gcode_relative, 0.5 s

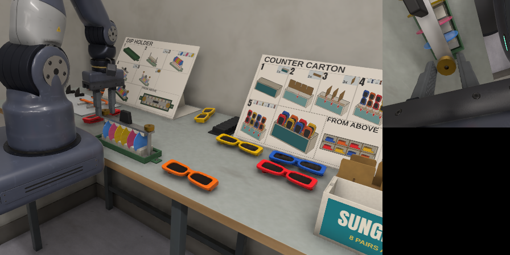R 282 64 896, 0 0 -100, -100 9 0, 34. Base. Camera -250 -661 1180, 75 56 -35, 62 -79 5

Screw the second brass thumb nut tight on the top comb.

G91 G1 X0.5 Y-0.2 Z-0.6 A-0.1 B0.0 C60.5 S34.0
